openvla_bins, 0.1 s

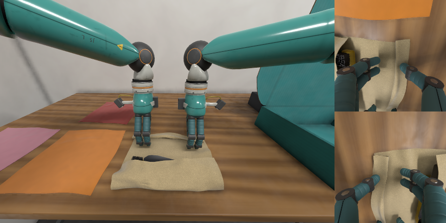R 77 87 357, 0 94 35, -1 35 -94, 40, tips 0 -29 145, 12 28 147, -12 28 146. L -69 81 368, 0 94 34, 1 -34 94, 39, tips 0 29 146, 12 -28 146, -12 -28 146. Base. Head 0 28. Camera 1067, 0 -88 -47

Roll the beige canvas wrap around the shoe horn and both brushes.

128 127 129 128 128 128 81 128 128 128 128 128 128 128 128 128 128 127 129 128 128 128 86 128 128 128 128 128 128 128 128 128 128 128 128 128 128
